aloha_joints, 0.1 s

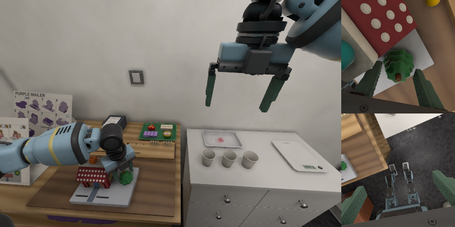R joints 127 18 -72 85 -69 115 -105, 426 -73 441, 0 0 -100, 0 -100 0, 110. L joints 84 58 -82 117 76 -86 111, 406 277 76, 0 0 -100, 80 -60 0, 52. Torso joints 486. Base. Camera 142 19 579, 82 18 -54, 21 -98 0
[1.473, 1.020, -1.426, 2.034, 1.330, -1.508, 1.940, 0.48, 2.219, 0.319, -1.256, 1.485, -1.207, 2.012, -1.831, 1.00, 0.486, 0.000, 0.000, 0.000]

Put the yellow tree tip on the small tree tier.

[1.477, 1.020, -1.423, 2.036, 1.334, -1.513, 1.942, 0.48, 2.219, 0.319, -1.256, 1.485, -1.208, 2.012, -1.831, 1.00, 0.486, 0.000, 0.000, 0.000]
